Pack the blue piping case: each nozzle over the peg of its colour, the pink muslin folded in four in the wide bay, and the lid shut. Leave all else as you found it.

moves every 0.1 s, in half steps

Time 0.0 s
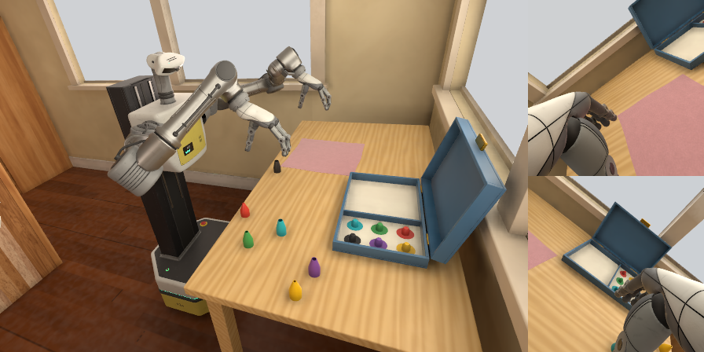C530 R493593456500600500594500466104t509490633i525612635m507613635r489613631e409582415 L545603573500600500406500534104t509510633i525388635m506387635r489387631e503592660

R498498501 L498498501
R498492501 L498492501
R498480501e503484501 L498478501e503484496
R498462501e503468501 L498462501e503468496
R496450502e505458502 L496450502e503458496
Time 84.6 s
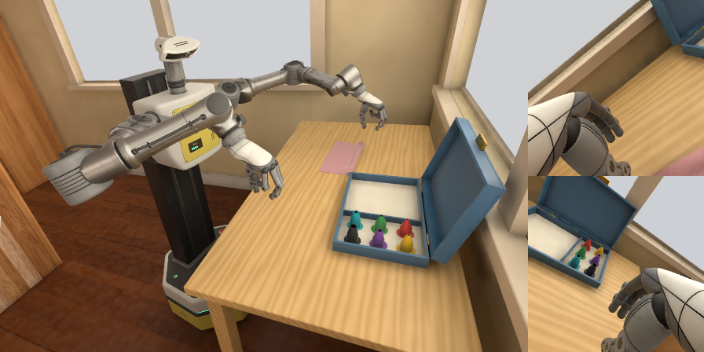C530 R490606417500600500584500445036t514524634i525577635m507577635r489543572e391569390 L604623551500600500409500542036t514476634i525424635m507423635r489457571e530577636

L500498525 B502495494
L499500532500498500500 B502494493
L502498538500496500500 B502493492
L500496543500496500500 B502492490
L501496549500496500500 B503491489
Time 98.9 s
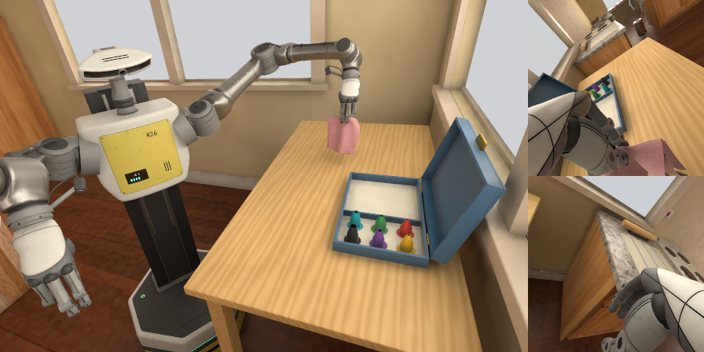C530 R403606343500600500554500416036t514524634i525577635m507577635r489543572e302569359 L568602522500600501517499599000t516463635i525449635m506448636r488453560e495548576

L480498445497462499500t503475491
L480498445499462498500t503475491
L479498443497464499500t503475491
L479498443497462499500t503475491
L480498445500462500500t503475491
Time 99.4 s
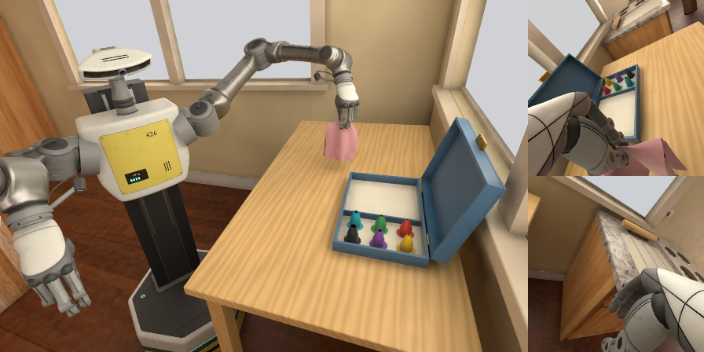C530 R403606342500600500554500416036t514524634i525577635m507577635r489543572e303569359 L564602509499600500486500599000t516463635i525449635m506448636r488453560e489543579

L480498445500462500500t503475491
L480498445499462498500t503475491
L480498445499462498500t503475491
L480498445497464499500t503475491
L479500443497464499500t503475491
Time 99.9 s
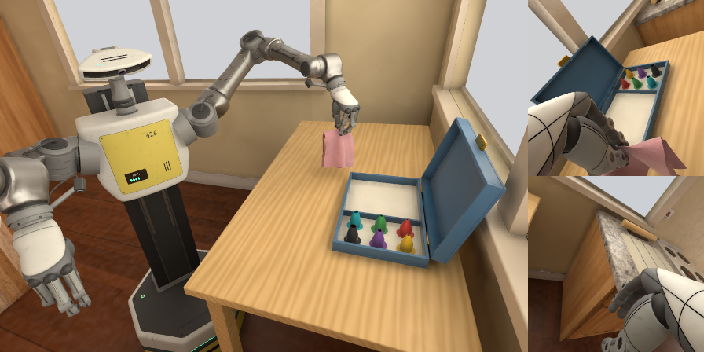C530 R403606342500600500554500416036t514524634i525577635m507577635r489543572e303569359 L559602494499600501453499588000t516463635i525449635m506448636r488453560e487535576

L479500443499462498500t503475491
L479500443499462498500t503475491e509476470
L479500443499464498500t503475491e517488473
L481500447499464498500t503475491e527500474
L483500450497462499500t503475491
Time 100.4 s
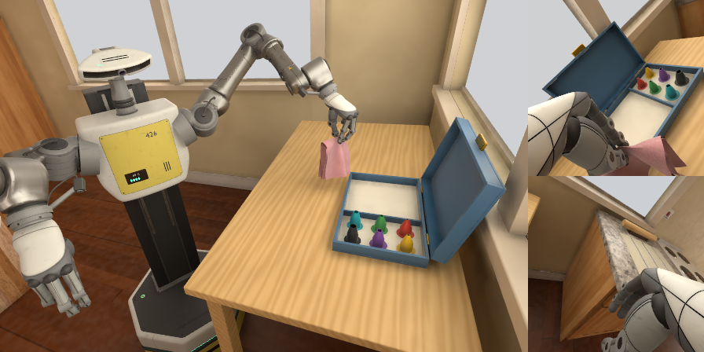C530 R403606342500600500554500416036t514524634i525577635m507577635r489543572e303569359 L554602477499600501424499565000t516463635i525449635m506448636r488453560e490530568

L483498450497462499500t503475491
L482498449499464498500t503475491
L485498454499472498500t503475491
L489498467500480500500t503475491
L492498481500488500500t503475491
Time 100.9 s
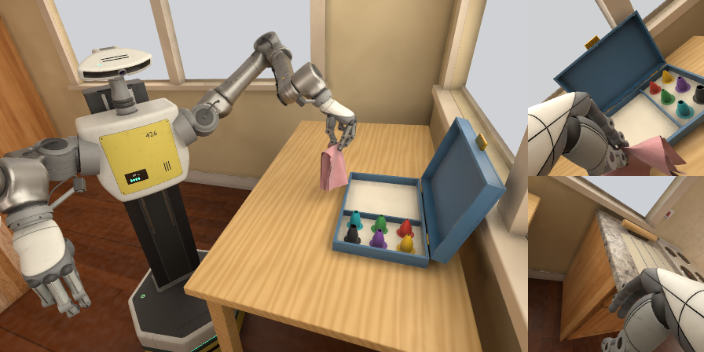C530 R403606342500600500554500416036t514524634i525577635m507577635r489543572e302569359 L551602465500600500409500541000t516463635i525449635m506448636r488453560e503539562

Lt503475491
Lt503475491
Lt503475491
Lt503475491
Lt503475491
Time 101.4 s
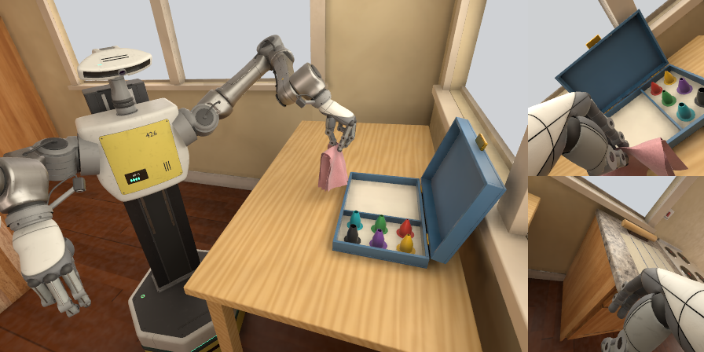C530 R403606342501600500554500416036t514524634i525577635m507577635r489543572e302569359 L550602464500600500408500539000t516463635i525449635m506448636r488453560e504541561

Lt503475491
Lt503475491
Lt503475491
Lt503475491
Lt503475491
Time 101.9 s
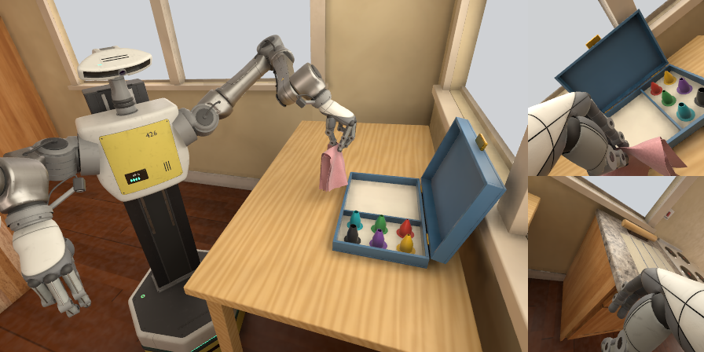C530 R403606342500600500554500416036t514524634i525577635m507577635r489543572e302569359 L551602464500600500408500539000t516463635i525449635m506448636r488453560e504541561

Lt503475491
Lt503475491
Lt503475491
Lt503475491
Lt503475491
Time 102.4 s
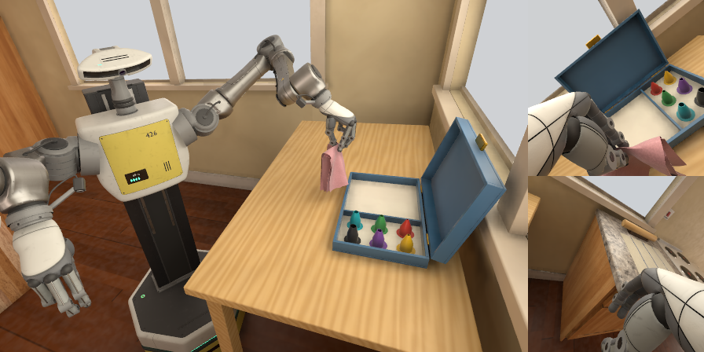C530 R403606342500600500554500416036t514524634i525577635m507577635r489543572e302569359 L551602464500600500408500539000t516463635i525449635m506448636r488453560e504541561

Lt503475491
Lt503475491
Lt503475491
Lt503475491
Lt503475491
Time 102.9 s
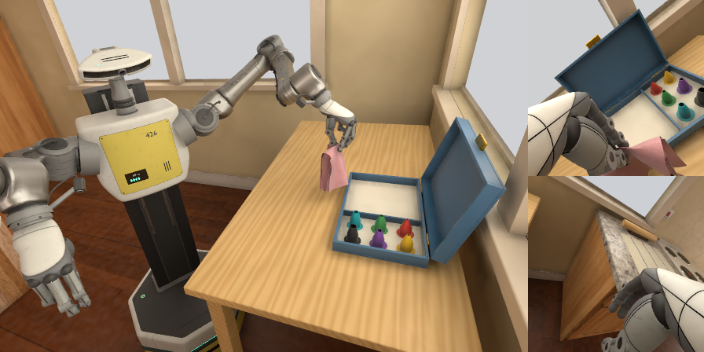C530 R403606342500600500554500416036t514524634i525577635m507577635r489543572e302569359 L551602464500600500408500539000t516463635i525449635m506448636r488453560e504541561

Lt503475491
Lt503475491
Lt503475491
Lt503475491
Lt503475491
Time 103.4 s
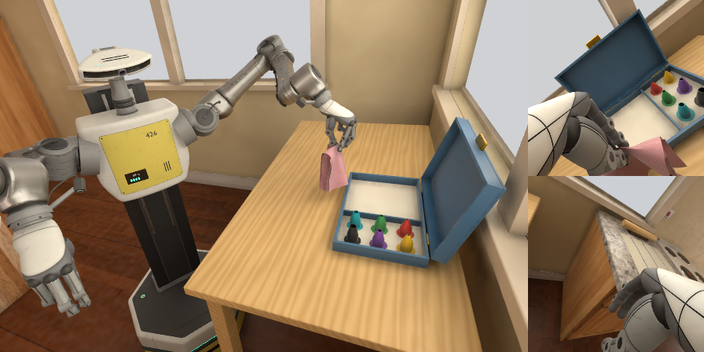C530 R403606342500600500554500416036t514524634i525577635m507577635r489543572e302569359 L551602464500600500408500539000t516463635i525449635m506448636r488453560e504541561

Lt503475491
Lt503475491
Lt503475491
L508504498500498500500t503475491
L524516490t503475491
